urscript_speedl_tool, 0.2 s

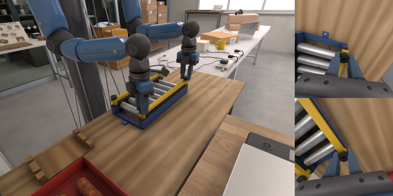R -32 343 489, 0 100 0, 48 1 -88, 24. L 181 341 755, -1 100 0, 84 1 -54, 24. Base. Camera 435, -2 52 85, 100 4 0

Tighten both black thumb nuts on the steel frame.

speedl(in_tool([0.000, 0.000, 0.000, -0.04, 0.00, 0.03]), a=5) # right
rq_move(145) # right
speedl(in_tool([0.000, 0.000, 0.000, 0.00, 0.00, 0.00]), a=5) # left
rq_move(146) # left
set_base([0.000, 0.000, 0.00])
